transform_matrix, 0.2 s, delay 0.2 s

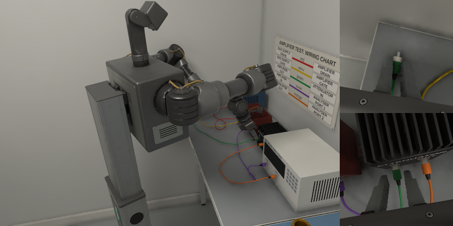R 576 -65 72, 41 -16 -90, -36 -93 1, 26. L 489 424 34, 21 55 -81, 94 -35 0, 13. Base. Camera -293 -930 836, 38 81 -45, 88 -47 -11
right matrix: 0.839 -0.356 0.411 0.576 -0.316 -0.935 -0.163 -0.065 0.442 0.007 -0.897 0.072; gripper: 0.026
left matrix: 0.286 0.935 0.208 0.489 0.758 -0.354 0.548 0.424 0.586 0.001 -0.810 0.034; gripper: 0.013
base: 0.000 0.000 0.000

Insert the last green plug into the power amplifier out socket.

right matrix: 0.839 -0.356 0.411 0.535 -0.317 -0.934 -0.163 -0.049 0.442 0.006 -0.897 0.132
left matrix: 0.559 0.720 0.413 0.507 0.581 -0.694 0.424 0.357 0.592 0.003 -0.806 0.087; gripper: 0.000
